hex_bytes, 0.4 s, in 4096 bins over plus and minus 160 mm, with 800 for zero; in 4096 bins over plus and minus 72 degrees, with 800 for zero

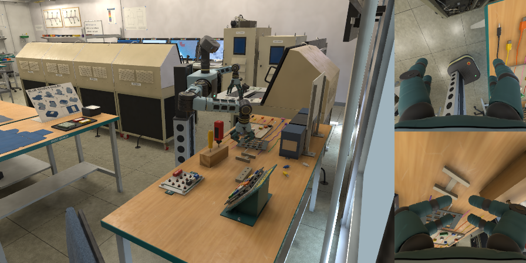R 244 589 1407, 0 98 20, -100 0 3, 24, tips 19 -20 109, 19 20 109, -19 20 109, -19 -20 109. L 319 506 2299, 0 100 1, 71 0 -71, 112, tips 19 66 131, 19 -66 131, -19 -66 131, -19 66 131. Base. Camera 703, 0 35 94, 100 1 0

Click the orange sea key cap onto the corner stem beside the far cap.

3615D590F74280148DCAF800800800800800800800800800800800800805802802800800800000800800800800800800800800800800800800800800800
